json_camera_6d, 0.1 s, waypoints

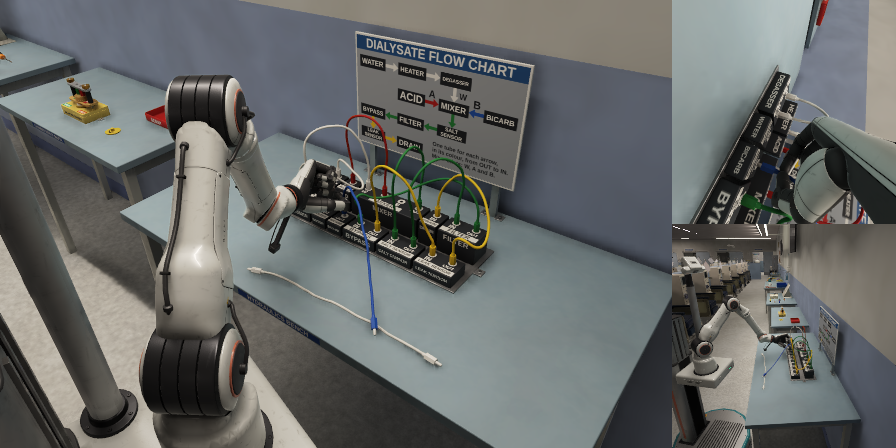R 28 -66 1394, 89 10 44, -32 -54 78, 0, tips 26 56 155, 27 75 157, 9 63 89, -15 61 79, -31 60 72. Base. Camera 836, -5 -82 -57
{"arm": {"position": [0.028, -0.066, 1.394], "rotation": [-0.312, 0.836, 0.451, -0.324, -0.540, 0.777], "gripper": 0.000, "thumb": [0.026, 0.056, 0.155], "index": [0.027, 0.075, 0.157], "middle": [0.009, 0.063, 0.089], "ring": [-0.015, 0.061, 0.079], "little": [-0.031, 0.060, 0.072]}, "base": [0.000, 0.000, 0.000]}

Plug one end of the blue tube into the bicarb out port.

{"arm": {"position": [0.029, -0.059, 1.398], "rotation": [-0.313, 0.839, 0.445, -0.324, -0.535, 0.780], "gripper": 0.000, "thumb": [0.028, 0.075, 0.145], "index": [0.030, 0.057, 0.146], "middle": [0.009, 0.063, 0.090], "ring": [-0.015, 0.061, 0.079], "little": [-0.030, 0.059, 0.073]}, "base": [0.000, 0.000, -0.001]}
